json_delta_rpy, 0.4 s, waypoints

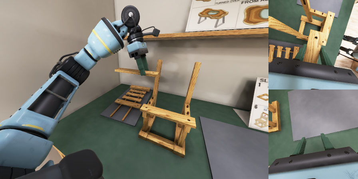R 455 -214 150, 55 16 -82, 27 -96 -1, 52. L 535 307 328, 11 -32 -94, -94 -33 0, 45. Base. Head 43 26. Camera 202 63 434, 66 61 -44, 68 -73 0

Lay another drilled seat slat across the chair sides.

{"right": {"position": {"x": 0.1, "y": -0.1, "z": -0.4}, "rotation": {"roll": 0.1, "pitch": 0.0, "yaw": 0.0}}, "left": {"position": {"x": 58.7, "y": -106.4, "z": -0.2}, "rotation": {"roll": 0.0, "pitch": 0.2, "yaw": -1.8}, "grip": 0.32}, "base": {"forward": 0.0, "left": -0.2, "turn_left": 0.0}, "head": {"pan": -0.1, "tilt": 0.0}}
